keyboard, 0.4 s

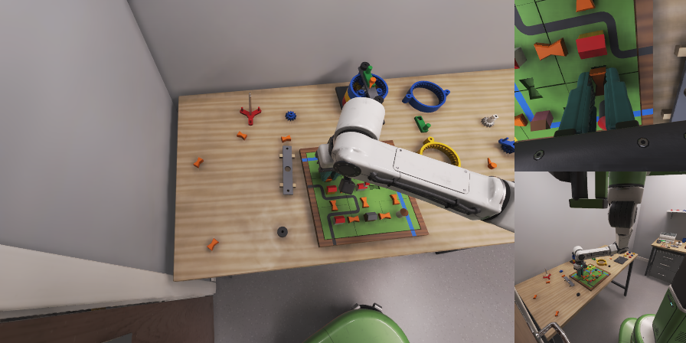R 187 607 274, 0 100 0, -99 0 -10, 15. Base. Head -30 65. Camera 647, 0 91 42, 100 0 0

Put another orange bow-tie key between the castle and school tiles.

> f7 x6
